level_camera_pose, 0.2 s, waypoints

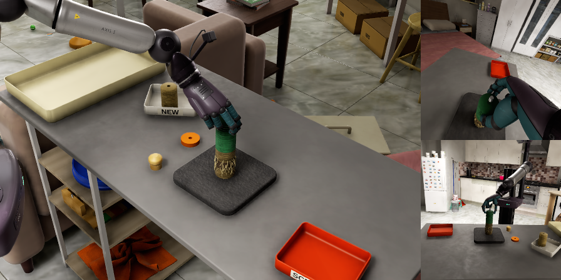R 39 699 999, 31 92 23, 60 0 -80, 49, tips 15 14 125, 24 79 126, 6 77 126, -10 40 66, -21 39 60. Base. Camera 889, 0 60 80, 100 0 0
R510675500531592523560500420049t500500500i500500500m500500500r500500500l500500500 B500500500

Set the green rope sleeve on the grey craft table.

R510675500531592523560500420044t500498500i500494500m500497500
